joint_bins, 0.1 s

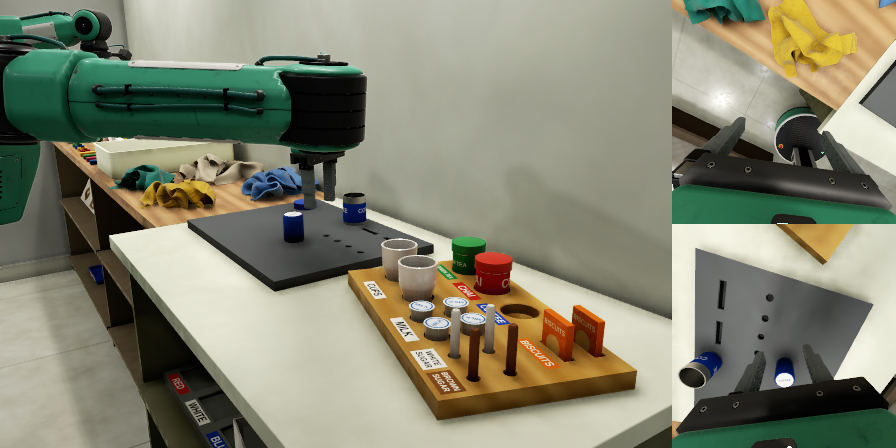R joints 84 62 -84 107 -93 91 -51, 557 -351 115, 0 0 -100, -100 -9 0, 55. L joints 106 58 -92 113 102 -97 56, 517 288 241, 0 0 -100, 0 -100 0, 110. Torso joints 578. Base. Camera -272 -1045 378, 75 60 -28, 62 -79 -2

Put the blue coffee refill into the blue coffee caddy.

127 120 128 129 126 128 137 128 128 128 128 128 128 128 128 255 128 128 128 128
